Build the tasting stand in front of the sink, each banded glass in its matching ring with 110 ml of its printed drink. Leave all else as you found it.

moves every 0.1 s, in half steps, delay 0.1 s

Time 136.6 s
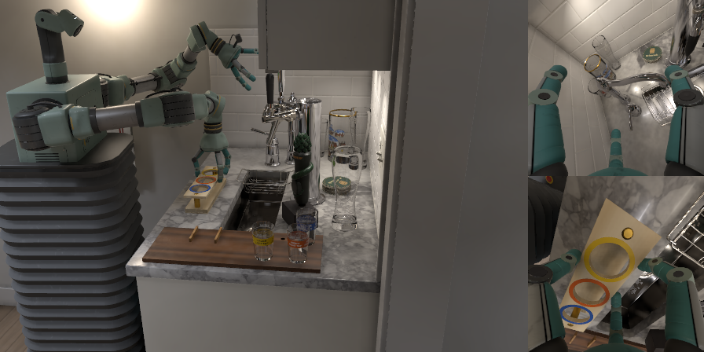C522 R457655647500600499599500485084t500438646i534524646m460524646e439581581 L492581703581557487484500401142t500582647i571459647m429459647e406590749

Rt500494500i513505500m489506500
Rt500489500i521509500m485508500
Rt500495500
Rt500501500i510504500
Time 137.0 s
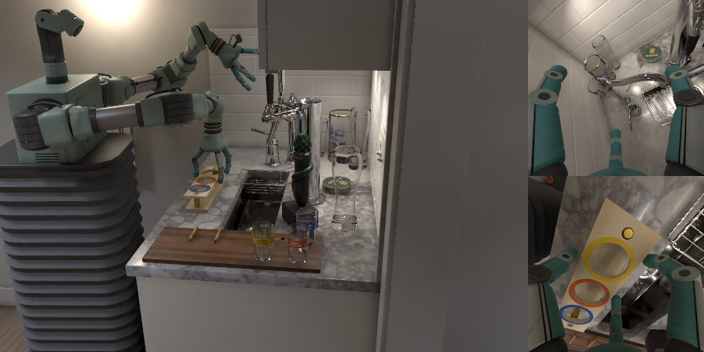C522 R457655647500600498599500485105t500431646i546529647m450529647e439581581 L492581703581557487484500401142t500582647i571459647m429459647e406590749

Rt500506500
hold
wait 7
R498480496
R498450496
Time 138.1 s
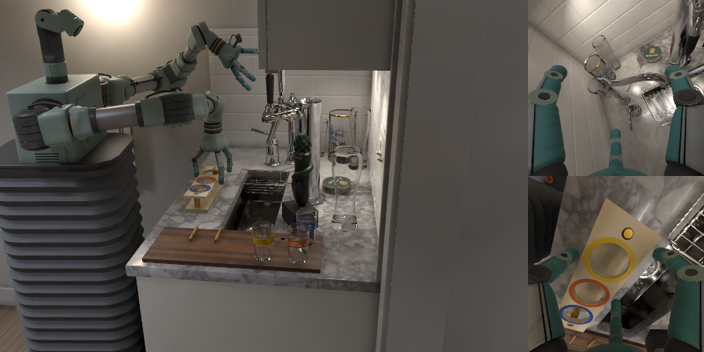C522 R457655647500600498599500485115t500434646i556533647m444532646e439581581 L492581703581557487484500401142t500582647i571459647m429459647e406590749

R500424478500498496500
R501414446500496490500
R504424406500494486500e498450406
R505442376502494482500
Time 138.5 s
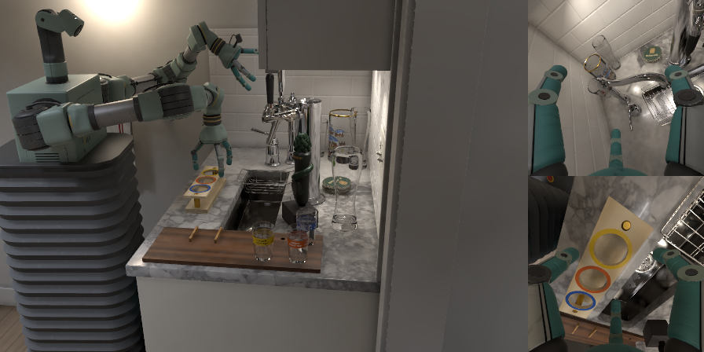C522 R457646645502600498599498486115t500434646i556533647m443532646e439574578 L492581703581557487484500401142t500582647i571459647m429459647e406590749

R509458358502492480500
R509468352502492478500
R511472352500490478500
R511474354500492478500
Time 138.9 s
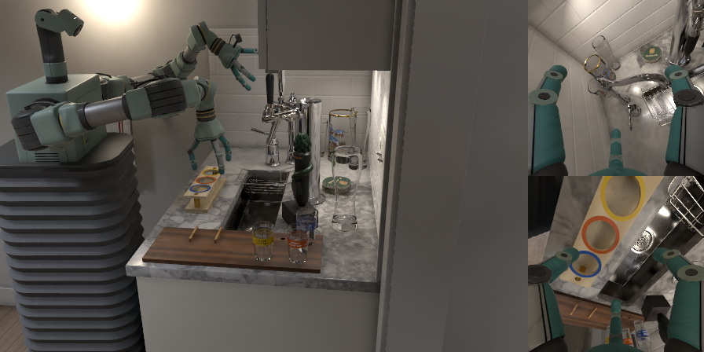C522 R459638624513599500599487490115t500434646i556533647m443532646e437568556 L492581702581557487484500401142t500582647i571459647m429459647e406590749

R515476354498490478500e457508357
R519476352500492476500e449518359
R525480351500490476500e441528361
R531482351500492476500e433534365
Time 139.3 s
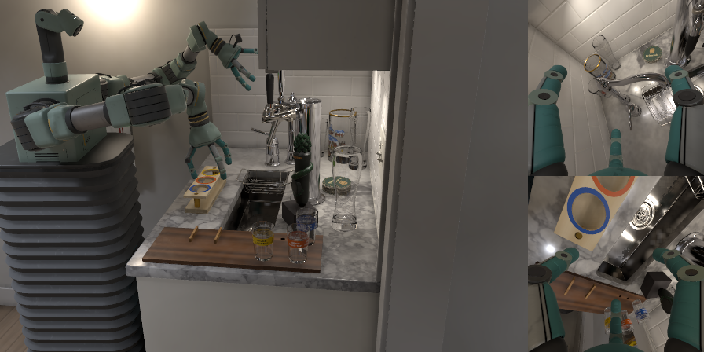C522 R462634601525597501597475495115t500434646i556533647m443532646e430568533 L492581703581557487484500401142t500582647i571459647m429459647e406590750

R537486353500492476500
R541488355500492478500
R547492359500490478500
R553494361500490476500
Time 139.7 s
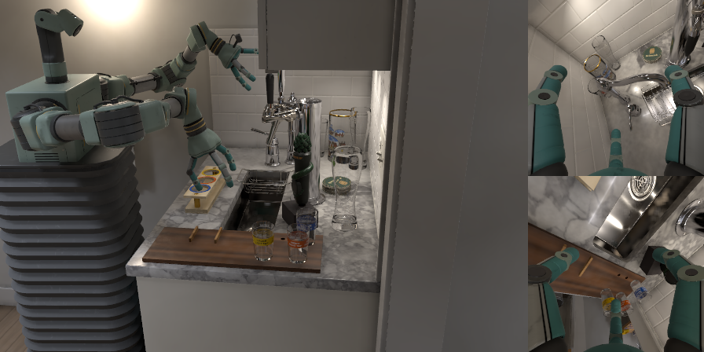C522 R468632578537593502593463499115t500434646i556533647m443532646e419573511 L492581702581557487484500401142t500582647i571459647m429459647e406590750

R557498361500492476500
R561500363500492476500
R563500365498492476500
R565502369498492476500
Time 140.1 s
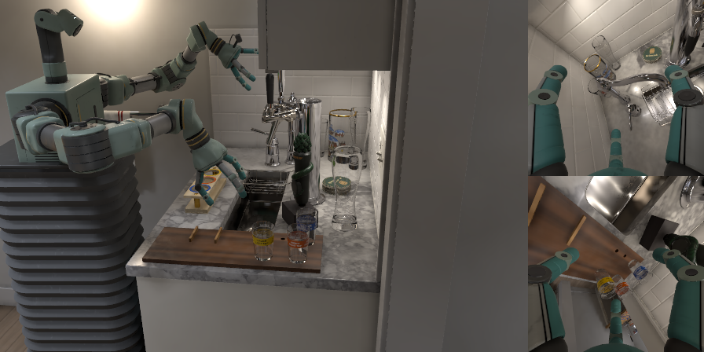C522 R476631559547588505588453504115t500434646i556533647m443532646e406582497 L492581702581557487484500401142t500582647i571459647m429459647e406590750

R561502377498492478500
R554502391500492480500
R540500417500494484500
R523500450
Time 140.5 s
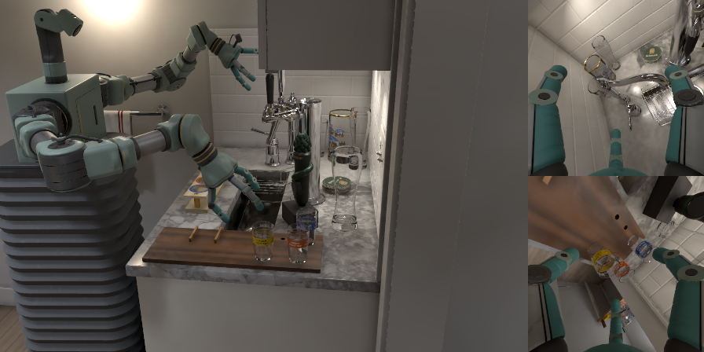C522 R488632536558581507581442508115t500434646i556533647m443532646e397588490 L492581702581557487484500401142t500582647i571459647m429459647e406590750

hold
hold
hold
hold
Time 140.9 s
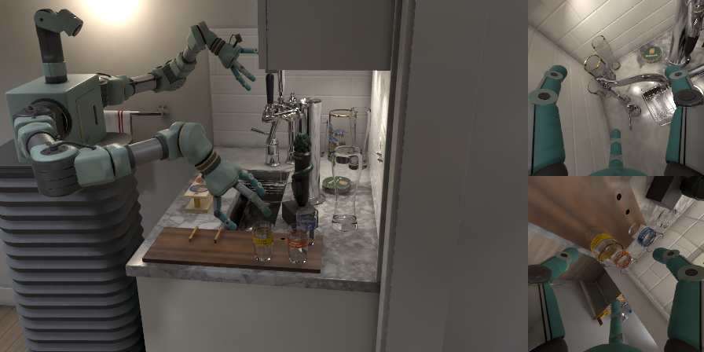C522 R492632530561579508578438509115t500434646i556533647m443532646e395589489 L492581702581557487484500401142t500582647i571459647m429459647e406590750

hold
hold
R498496504
hold
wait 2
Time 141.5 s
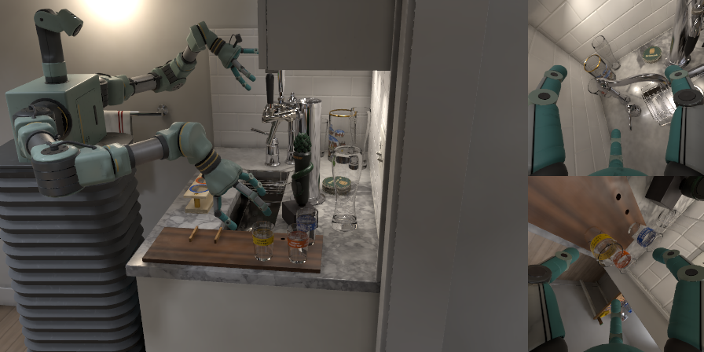C522 R492632530561579508578438509115t500434646i556533647m443532646e395589489 L492581702581557487484500401142t500582647i571459647m429459647e406590750

R496498502
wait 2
R500522502t500505500i497497500m505498500
R502546504t500513500i490494500m511494500
R504568504t500508501i490494501m510494501
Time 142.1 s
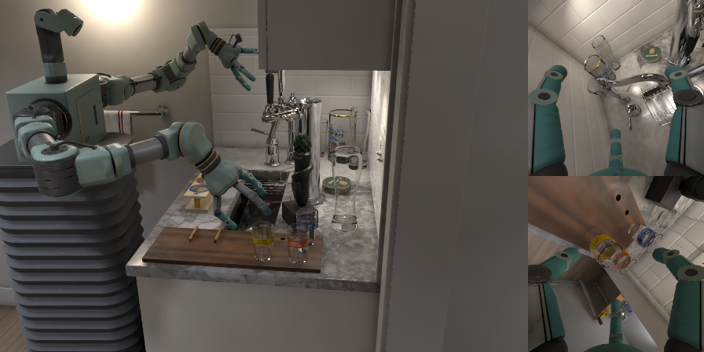C522 R492633530561579508578438509113t500436646i556532647m444532646e395589489 L492581702581557487484500401142t500582647i571459647m429459647e406590750

R506574504t500499500i498499500m502499500
R504568502t500503500i497498500m502499500
R504556502t500506500i486492499m514492499
R500534502t500501500i498499500m502499500
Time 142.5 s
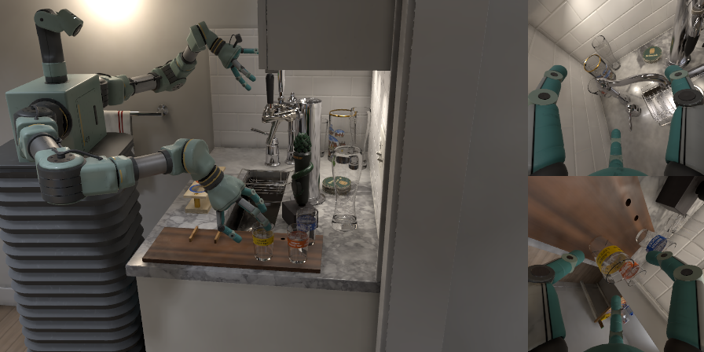C522 R493644531561579508578438509096t500442647i548528647m452528647e396594490 L492581702581557487484500401142t500582647i571459647m429459647e406590750

Rt500503500i496498500m504497500
R498502500t500501500i505503500m494503500
Rt500501500m496502500
hold
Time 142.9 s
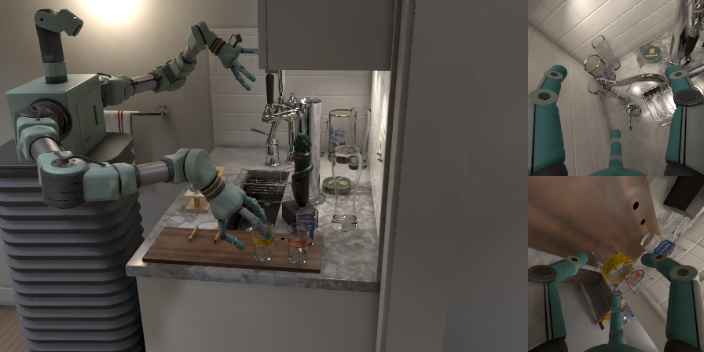C522 R493649531561579508578438509084t500447647i542524647m458524647e396596490 L492581702581557487484500401142t500582647i571459647m429459647e406590750

hold
Ri486492500m514492500
Ri493496504m507496504
Ri493496503m507496503
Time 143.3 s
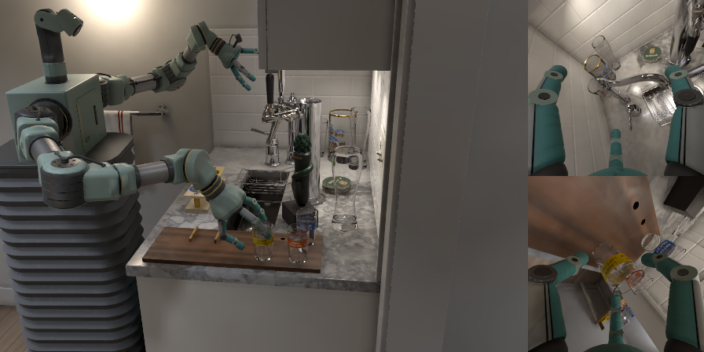C522 R493649531561579508578438509080t500447647i539523647m461523647e396596490 L492581702581557487484500401142t500582647i571459647m429459647e406590750

Ri493496503m507496503
Ri490494502m509495502
Ri490494501m510494501
Ri488493500m512494500
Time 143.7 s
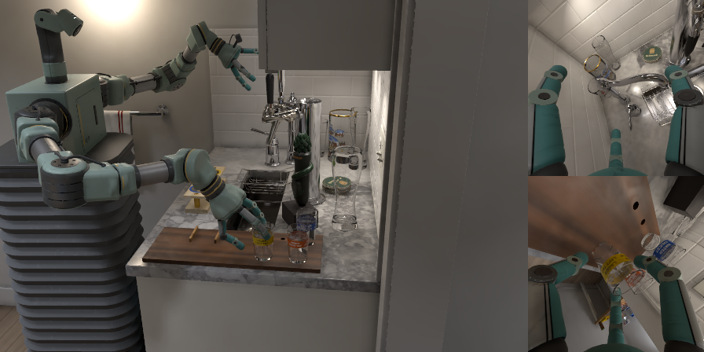C522 R493649531561579508578438509070t500447647i533518652m466519651e396596490 L492581702581557487484500401142t500582647i571459647m429459647e406590750

Ri485493498m514494499
Ri485495498
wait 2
R498484500i486496497
R498464500
